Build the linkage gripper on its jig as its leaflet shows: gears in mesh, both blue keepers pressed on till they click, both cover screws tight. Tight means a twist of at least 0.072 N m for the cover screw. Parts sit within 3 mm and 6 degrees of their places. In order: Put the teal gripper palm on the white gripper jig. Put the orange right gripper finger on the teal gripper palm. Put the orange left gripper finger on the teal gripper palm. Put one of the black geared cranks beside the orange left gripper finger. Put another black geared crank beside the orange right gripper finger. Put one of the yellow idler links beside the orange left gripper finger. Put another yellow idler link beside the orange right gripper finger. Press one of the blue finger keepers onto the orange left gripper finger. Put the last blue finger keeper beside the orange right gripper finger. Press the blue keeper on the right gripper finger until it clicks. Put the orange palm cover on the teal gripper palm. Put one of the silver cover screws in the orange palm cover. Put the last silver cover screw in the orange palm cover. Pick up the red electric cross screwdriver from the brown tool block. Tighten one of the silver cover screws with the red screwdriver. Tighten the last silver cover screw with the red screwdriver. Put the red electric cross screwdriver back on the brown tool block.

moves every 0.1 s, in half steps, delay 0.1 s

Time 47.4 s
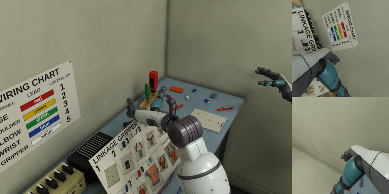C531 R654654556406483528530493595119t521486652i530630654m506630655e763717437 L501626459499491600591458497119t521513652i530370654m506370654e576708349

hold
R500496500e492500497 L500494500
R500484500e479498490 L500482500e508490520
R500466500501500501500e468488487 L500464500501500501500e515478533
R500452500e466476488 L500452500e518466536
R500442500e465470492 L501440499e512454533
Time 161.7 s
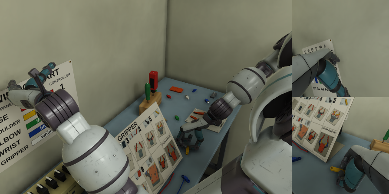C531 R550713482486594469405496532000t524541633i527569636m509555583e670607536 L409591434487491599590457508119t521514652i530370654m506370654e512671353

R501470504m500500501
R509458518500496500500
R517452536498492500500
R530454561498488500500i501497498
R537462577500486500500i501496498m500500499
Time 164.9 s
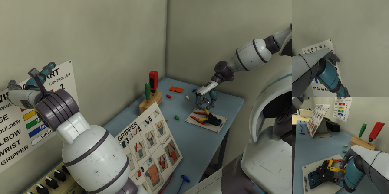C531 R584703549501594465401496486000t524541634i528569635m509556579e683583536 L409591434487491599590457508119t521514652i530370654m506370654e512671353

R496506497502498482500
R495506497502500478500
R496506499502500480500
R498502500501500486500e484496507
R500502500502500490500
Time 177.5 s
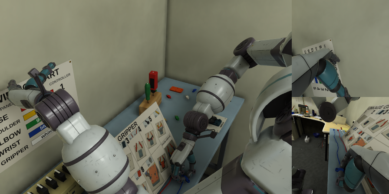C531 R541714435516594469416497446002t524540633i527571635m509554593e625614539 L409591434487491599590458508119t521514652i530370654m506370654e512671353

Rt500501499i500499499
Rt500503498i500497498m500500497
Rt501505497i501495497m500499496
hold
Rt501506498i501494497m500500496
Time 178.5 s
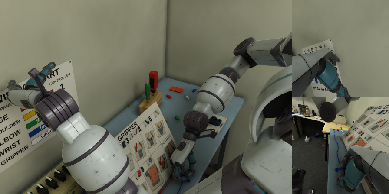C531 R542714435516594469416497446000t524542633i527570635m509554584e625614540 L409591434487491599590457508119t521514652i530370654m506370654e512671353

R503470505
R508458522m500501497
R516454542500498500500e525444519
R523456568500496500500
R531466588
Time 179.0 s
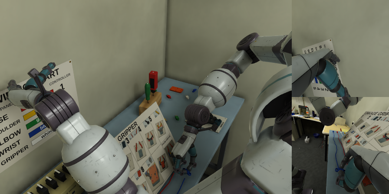C531 R543706439516594469416496446000t524542633i527570635m509555580e629607542 L409591434487491599590457508119t521514652i530370654m506370654e512671353

R534476601500496498500
R538482606500496498500
R538486606500496498500
R538490606500496500500
R536492605500496500500e567476493
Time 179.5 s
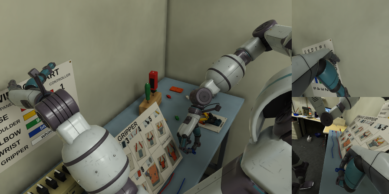C531 R552699463517594470418496443000t524542633i527570635m509555579e648594545 L409591434487491599590458508119t521514652i530370654m506370654e512671353

R538494606500496498500e559476492
R538496606500496498500e551480492
R538498606500496498500e545482491
R538502606500496498500e536486493
R535500607500496500500e532488492
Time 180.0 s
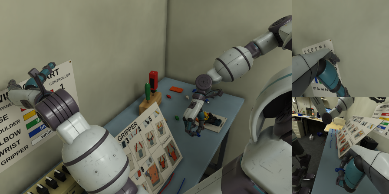C531 R562697490517594471420496440000t524542633i527570635m509555579e663589543 L409592434487492599590457508119t521514652i530370654m506370654e512671352

R538506606500496498500e524492495
R538506606500496498500e517492495
R535508599502496498500e509494498
R532512592502496498500
R527516575500496498500
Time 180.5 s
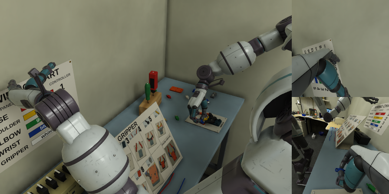C531 R571698517518594471422496438000t524542633i527570635m509555579e670586541 L409591434487491599590458508119t521514652i530370654m506370654e512671353

R522518560
R513522537502498498500
R506522520
R501516506
hold
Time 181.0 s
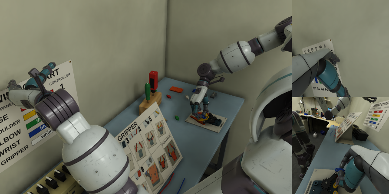C531 R576703530519594472423496436000t524542633i527570635m509555579e668588541 L409591434487491599590457508119t521514652i530370654m506370654e512671353

hold
hold
hold
R500508498504502501500
R500514498506502501500
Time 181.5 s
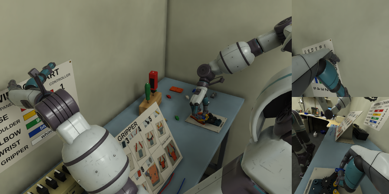C531 R576704530519594472423497436000t524542633i527570635m509555579e668588541 L409591434487491599590458508119t521514652i530370654m506370654e512671353

R500514498506502501500
R500510500
hold
hold
hold
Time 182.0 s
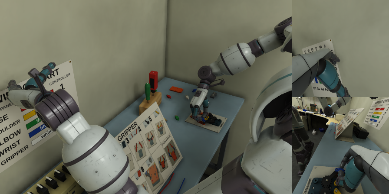C531 R576706530518595475422498437000t524542633i527570635m509555579e668589541 L409591434487491599590457508119t521514652i530370654m506370654e512671353

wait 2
R500500500502502502500
R500500502
R500502502500502502500
R498506502
R500508500
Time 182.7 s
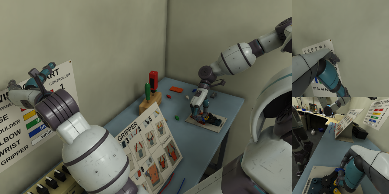C531 R576707530517595475422498438000t524542633i527570635m509555579e669589541 L409591434487491599590458508119t521514652i530370654m506370654e512671353

hold
R500502500
hold
hold
R500504500t501510496i502490494m500500501
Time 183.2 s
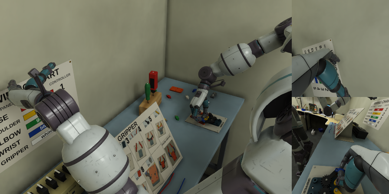C531 R576707530517595475422498438000t524542633i527570635m509555579e669589541 L409591434487491599590457508119t521514652i530370654m506370654e512671353

R500506500t502517492i503484490
R500508500t503520490i504481488
R500508500t503520490m500501499
R500508498t502520490i502480488
hold
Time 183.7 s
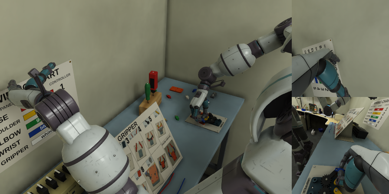C531 R575708530517595475422497438000t525542633i528569635m509556580e668589541 L409591434487491599590457508119t521514652i530370654m506370654e512671353

R500510500m500500499
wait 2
R500514500
R500516500
R500520500
R500522500
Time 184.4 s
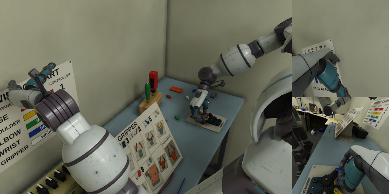C531 R575708530516595475422497438000t525542633i528569635m509556579e668590541 L409591434487491599590457508119t521514652i530370654m506370654e512671353

R502524500
R502524500
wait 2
R502520500
R502514500
R502510500
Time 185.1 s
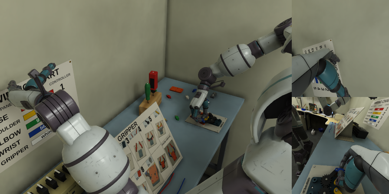C531 R575709530516596475422498438001t525541632i528569635m509556579e668590541 L409591434487491599590457508119t521514652i530370654m506370654e512671352

R502506500
hold
hold
hold
hold
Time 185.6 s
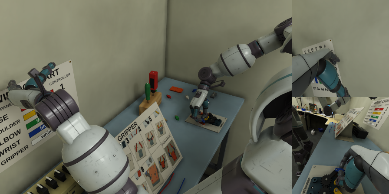C531 R575708530517595475422498438001t525541633i528569635m509556579e668590541 L409591434487491599590458508119t521514652i530370654m506370654e512671353

R500504500t502516492i502485491
R500500500t501506498i501495498
Rt500499500i499500500
Ri498501500
R500498500t499498500i499501500
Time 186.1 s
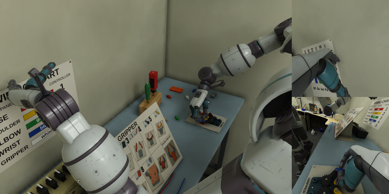C531 R575708530517595475422498438002t525541633i528569636m509556579e669590541 L409591434487491599590458508119t521514652i530370654m506370654e512671353

R500494498t500499500i500501500
R498486500502500502500t500497500i500503500
R500478500i500503499
R500472500t500498500i500504500m500499503
R502474498t500501500i499503500m500499507e508484500
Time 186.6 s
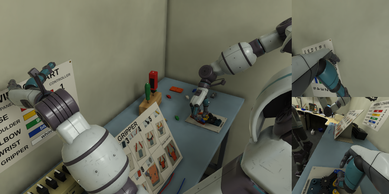C531 R575705530515596476422497438007t524538633i528573635m509556579e670588541 L409591434487491599590458508119t521514652i530370654m506370654e512671353

R500484500t500503500m500500507
Rm500500508
Rm499500507
Rm499499506
R500498500t499499500i499502500
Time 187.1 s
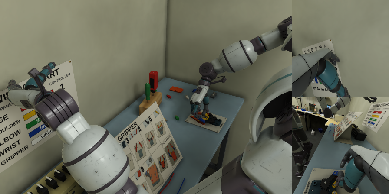C531 R575702530516596476422497438005t525540633i527575636m509555590e671586541 L409591434487491599590458508119t521514652i530370654m506370654e512671353

R498486500500502498500t500495500i499506500m500500502
R491474502503506495500t500492500i499509500
R476468505506514491500t500489502i499510500
R462470508509520486500t500489502i499511500
R454476515511526484500t500492501
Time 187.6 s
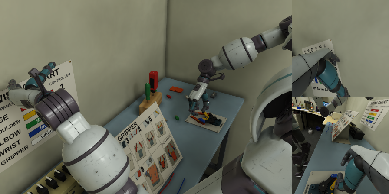C531 R572697531518596478418502443019t524531634i526586636m508554593e672585540 L409591434487491599590458508119t521514652i530370654m506370654e512671353

R451482519511532484500t500496499
R454488523513536488500
R458490528512538492500
R465492534509538496500
R470492537509540498500
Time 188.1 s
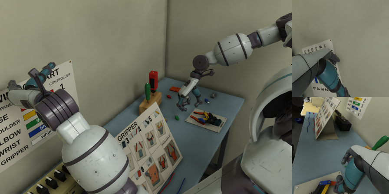C531 R561693537524595480406517471028t524525634i525592636m508554593e668584542 L409591434487491599590457508119t521514652i530370654m506370654e512671353

R475494540508540500500
R479494543506540501500e502488500
R484498548506540501500
R487498552505540503500
R495500554505540503500
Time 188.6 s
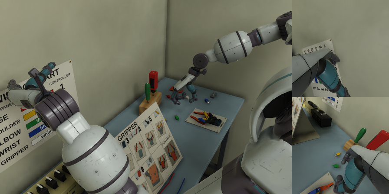C531 R554691548517596478402519506028t524525634i525592636m508554593e668582542 L409591434487491599590458508119t521514652i530370654m506370654e512671353

R501500555503540505500
R504500558503540505500
R508502561503540507500
R511502564503538507500
R517504565503538507500
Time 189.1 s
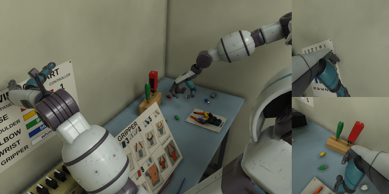C531 R554691562505597475410515540028t524525634i525592636m508554593e671581541 L409591434487491599590458508119t521514652i530370654m506370654e512671353

R521504566503540507500
R525506566503540507500
R529508569503540507500
R535508570503540507500
R538508571503540507500
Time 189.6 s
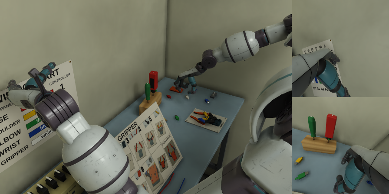C531 R559692580491597477428510569028t524525634i525592636m508554593e675581540 L409591434487491599590458508119t521514652i530370654m506370654e512671353

R544510572504540509500
R546512573504538509500
R553516572504538509500
R557516573504540509500
R563520572505540507500
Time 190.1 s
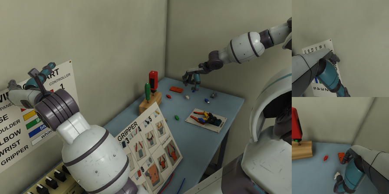C531 R570695598477596485455503589028t524525634i525592636m508554593e679581538 L409591434487491599590458508119t521514652i530370654m506370654e512671353

R566524569505538507500
R564526564507536507500e502502498
R559532553507530507500
R544532544505524505500
R530536524502516502500
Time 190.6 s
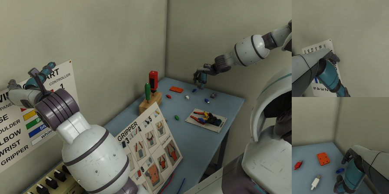C531 R585701615467594497484498599028t524525634i525592636m508554593e681582537 L409591434487491599590458508119t521514652i530370654m506370654e512671353

R514528513502508500500
R505516505
hold
hold
hold
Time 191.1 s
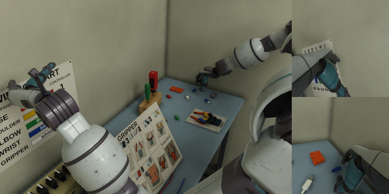C531 R587706618467594500490497599028t524525634i525592636m508554593e679584538 L409591434487491599590457508119t521514652i530370654m506370654e512671353

R495508505
R488516510
R483524515
R482526519
R481526512
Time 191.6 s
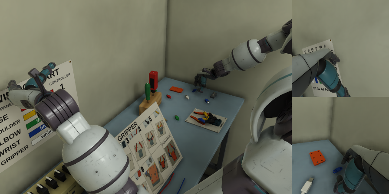C531 R585709620467594499489497599028t524525634i525592636m508554593e676587539 L409591434487491599590457508119t521514652i530370654m506370654e512671353

R485524505
R490520500
R496516499
R500512500
R500510500
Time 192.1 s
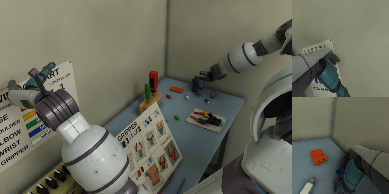C531 R582714621467594499490497599028t524525633i525592636m508554593e671591540 L409591434487491599590458508119t521514652i530370654m506370654e512671353

R500510500
hold
Rt499499501
hold
Rt499501501i500498500
R498504502t499504501i500495500
R498498502
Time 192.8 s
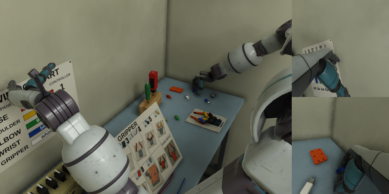C531 R583714621467594499490497599027t525526633i525591635m508554593e671591540 L409591434487491599590457508119t521514652i530370654m506370654e512671352

Rt499504501i500495500
R500498502t500504500i501495500
Ri501495500
Rt500503500i501495500
Ri500495500
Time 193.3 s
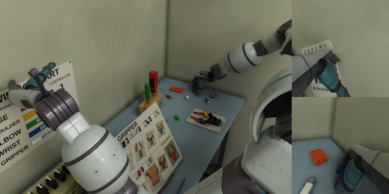C531 R582714621467594500490497599017t525531633i526583635m508554593e671591540 L409591434487491599590458508119t521514652i530370654m506370654e512671353

Rt499503500i500495500
Rt499503500i500495500
Rt500504500i501495500
Rt500504500i501495500
Rt500504500i500495500
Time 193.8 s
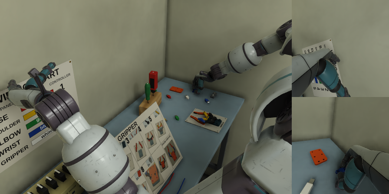C531 R582714621467594500490497599009t524536634i527575636m508554593e671591540 L409591434487491599590458508119t521514652i530370654m506370654e512671353

Rt500503500i500495500
Rt500504500i500495500
Rt500504500i501495500
Rt500501499i500499499
Rt500502498i500498498m500500499
